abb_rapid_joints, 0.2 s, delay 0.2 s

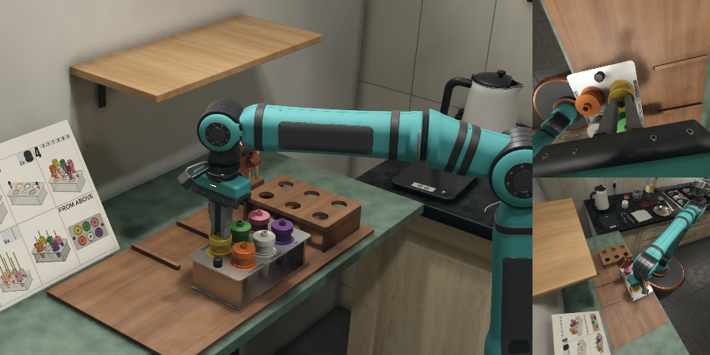R joints -44 2 91 0 87 117, 501 428 1026, 0 0 -100, 96 29 0, 13. Camera -778 1282 1885, 72 -54 -43, -58 -81 4
MoveAbsJ [-44.3,1.5,91.2,-0.4,87.1,117.3], vmax, fine, tool0;
g_MoveTo 13.4;

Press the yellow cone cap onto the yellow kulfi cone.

MoveAbsJ [-44.3,1.6,91.6,-0.4,86.7,117.3], vmax, fine, tool0;
g_MoveTo 23.8;
